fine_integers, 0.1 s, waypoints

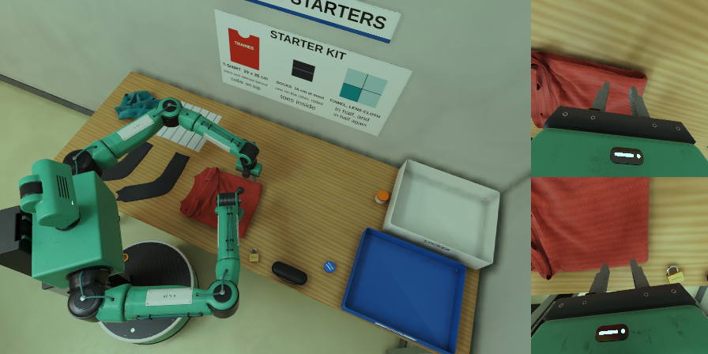R 562 -1 911, 0 2 -100, 80 -59 -2, 40. L 700 182 908, -1 -1 -100, 80 -60 0, 37. Base. Camera 508 -555 2303, 17 45 -88, 95 -30 3
56218,-111,91071,-27845,-14048,-124,3976,70017,18190,90839,28121,13978,-161,3709,0,0,0

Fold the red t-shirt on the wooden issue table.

59971,-3360,90896,-28014,-13801,-154,3576,73789,15156,90708,28179,13756,3,3709,-55,41,0
